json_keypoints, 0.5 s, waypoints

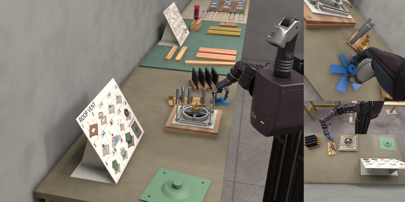R -47 -636 25, 0 0 -100, 96 -27 0, 35, tips 12 16 105, 20 64 105, 6 64 105, -8 34 56, -18 33 50. Base. Camera 920 1179 951, -27 -86 -43, -96 29 2
{"arm": {"points": [-47.3, -635.5, 145.0, -73.5, -628.2, 24.9, -20.2, -642.9, 25.1], "thumb": [12.4, 16.1, 104.8], "index": [20.1, 63.8, 105.2], "middle": [5.5, 64.1, 105.2], "ring": [-8.2, 33.8, 55.5], "little": [-18.2, 32.9, 50.2]}, "base": [0.0, 0.0, 0.000]}

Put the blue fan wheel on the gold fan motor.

{"arm": {"points": [-47.3, -635.1, 145.0, -59.3, -631.7, 24.9, -34.6, -638.6, 25.0], "thumb": [14.4, 28.2, 104.8], "index": [17.8, 57.2, 106.5], "middle": [2.9, 54.4, 106.6], "ring": [-8.3, 33.6, 55.1], "little": [-18.0, 32.9, 50.4]}, "base": [-0.1, 0.0, 0.000]}
